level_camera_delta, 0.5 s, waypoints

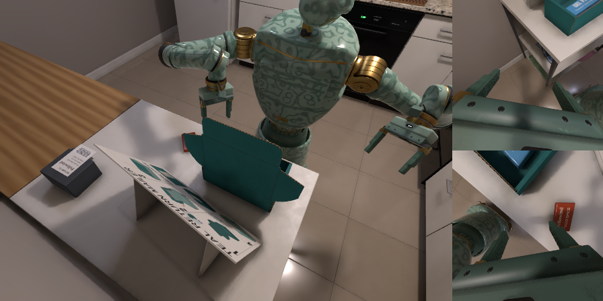R -28 563 639, 0 99 -13, -89 -6 -45, 84. L 483 528 422, -54 72 -43, -28 32 90, 110. Base. Camera 1469, 1 76 65, 100 -1 0

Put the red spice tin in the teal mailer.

R387520477481527487500 L500500500500500500500 B500500500
